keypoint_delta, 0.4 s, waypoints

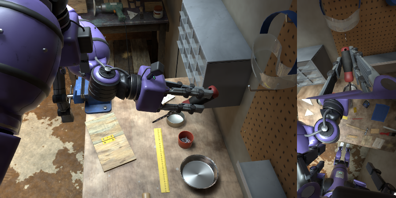R -159 418 406, 0 100 0, 11 0 -99, 128. L 132 530 512, 95 28 11, 13 -5 -99, 29. Camera 1042, 0 73 69, 100 0 0

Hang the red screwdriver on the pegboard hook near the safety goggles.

R499500502 L522486501498497529505495472
